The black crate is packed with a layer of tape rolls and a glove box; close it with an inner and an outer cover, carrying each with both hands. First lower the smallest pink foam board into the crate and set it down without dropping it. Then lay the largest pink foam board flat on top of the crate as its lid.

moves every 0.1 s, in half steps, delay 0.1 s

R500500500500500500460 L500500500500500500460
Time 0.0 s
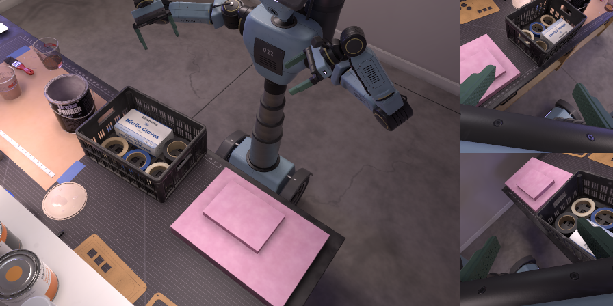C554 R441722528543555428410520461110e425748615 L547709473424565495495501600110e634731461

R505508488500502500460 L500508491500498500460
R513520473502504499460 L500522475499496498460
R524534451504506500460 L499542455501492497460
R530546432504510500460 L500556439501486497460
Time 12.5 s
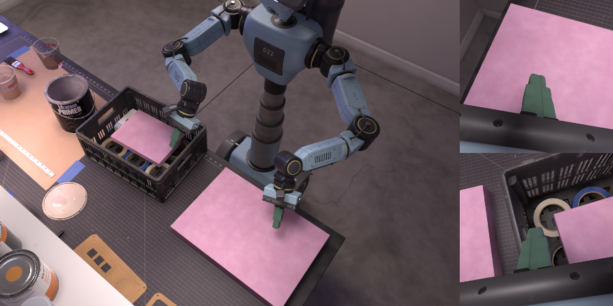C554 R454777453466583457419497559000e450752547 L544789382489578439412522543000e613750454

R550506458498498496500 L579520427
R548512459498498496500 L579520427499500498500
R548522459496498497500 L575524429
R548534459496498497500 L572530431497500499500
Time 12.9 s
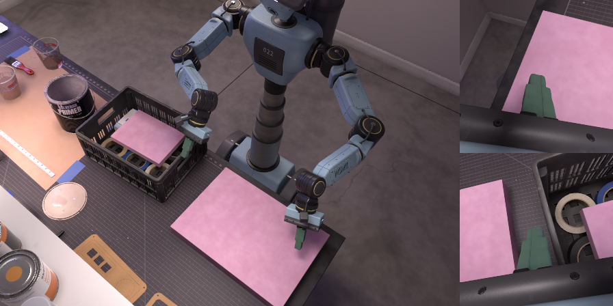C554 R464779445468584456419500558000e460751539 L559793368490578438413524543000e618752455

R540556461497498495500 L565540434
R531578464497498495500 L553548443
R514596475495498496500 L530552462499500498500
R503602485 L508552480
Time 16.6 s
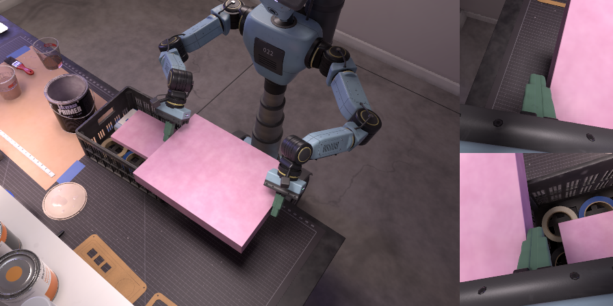C554 R446767455478583449416510553000e445749551 L536766385476580446415510551000e610741453

R423488563499496498500 L416488576505506509500
R421488564498496496500 L416488576505506509500
R422490566496496497500 L416490576506506508500
R422492566497496499500 L417492575506506508500e451492501
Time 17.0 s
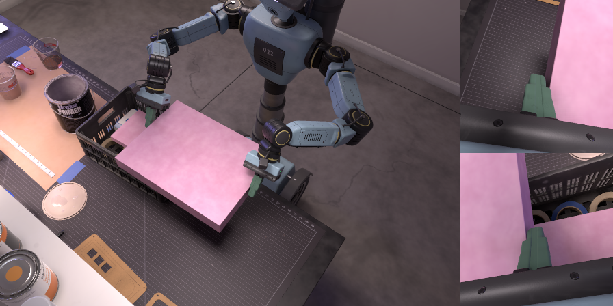C554 R431766466480583448414511550000e435750565 L520764399470581449416503554000e602741452

R422492566499496498500 L418492572505506509500e449490502
R422490566499496498500 L418492572505506509500
R420490567497496499500 L416492573505504509500
R419496570499496498500 L419498574505504506500
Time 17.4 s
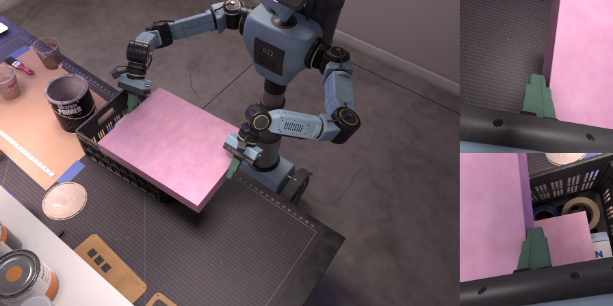C554 R412764482483583446413513548000e429750579 L500762416462581454419495558000e592740453

R420496567 L418498572505504506500
R421496564499498498500 L421498569504504507500
R423498565497496499500 L423500568504504507500
R423504565 L424506567
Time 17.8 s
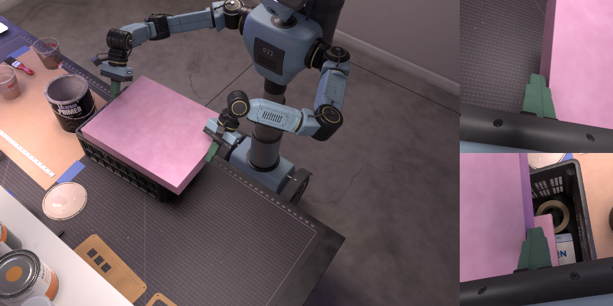C554 R395763496485583446413515546000e426750589 L483762432457580458421489560000e578740456

R427510563 L428512565502502504500
R442524549 L441524551502502504500
R460536535500498500500 L458536536502502504500
R482540516 L478540518502502504500
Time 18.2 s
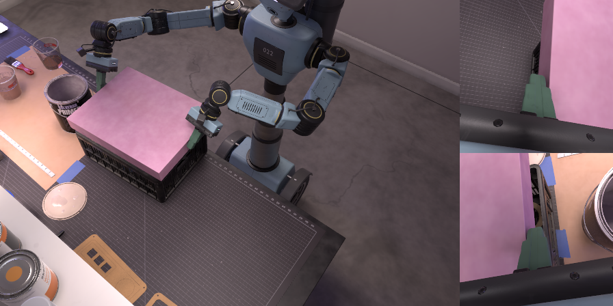C554 R379766509486582445412515545000e425750597 L468765445455580460422486561000e565741461

R496536505 L493538508
R502530499 L499530503
R504520498 L500520500
R504512498 L498512501
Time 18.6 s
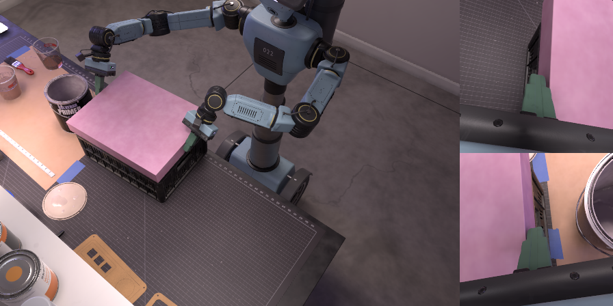C554 R377774511486582445412515544000e425753599 L465773447453580461423485562000e563745462

R504508498499500498500 L499508503
hold
L498500501
hold
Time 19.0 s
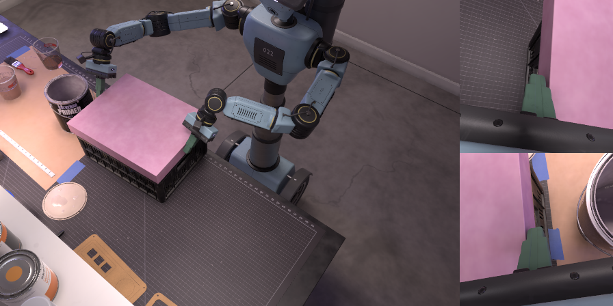C554 R377776511487582444412516544000e425754600 L465775447454580461423485562000e563746461

hold
R497498504 L505494497
R490496507 L512492493
R483492511 L519490488
R480488513 L522490486
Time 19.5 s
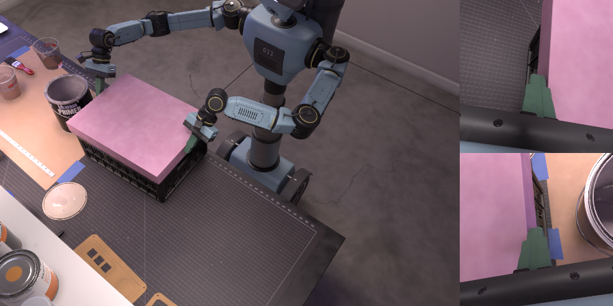C554 R376776512487582444412516544000e425754600 L466774447453579461423485562000e564746461

R475488517 L526490484
R470488520 L528488481
R476480515 L524480485
R487468509500500500540 L518470491500500500540
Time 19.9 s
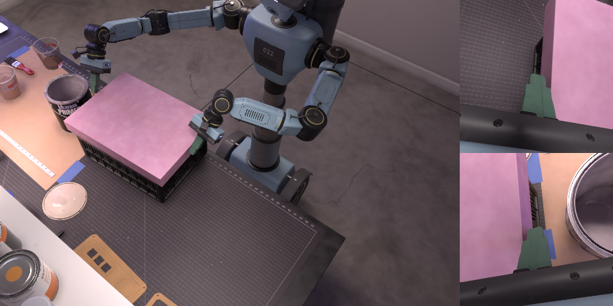C554 R371773515487582444412516544000e425752599 L471772444453579461423484562000e569745459

R496454514501500502540 L521456498500500500540
R505444522501500502540 L530444502500500500540
R526444532500500500540 L546440514500500500540
R545450538500500500540 L556444529500500500540
